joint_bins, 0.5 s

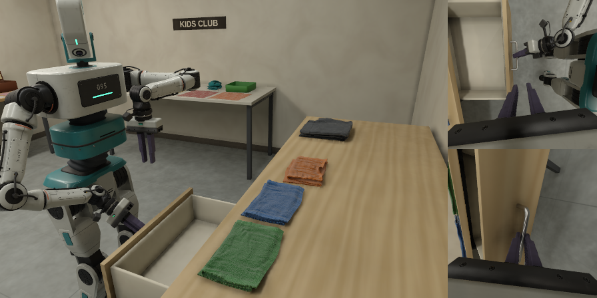R joints 15 37 -87 104 -37 -58 11, 358 -89 682, 74 20 -65, -66 -1 -75, 12. L joints 90 16 -91 116 -90 89 18, 323 10 962, 0 0 -100, -99 -14 0, 24. Torso joints 401. Base. Camera 1088 -880 1436, -41 84 -36, 90 43 -3

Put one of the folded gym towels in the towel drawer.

127 131 128 133 131 127 126 51 128 128 128 128 128 128 128 48 128 128 128 128
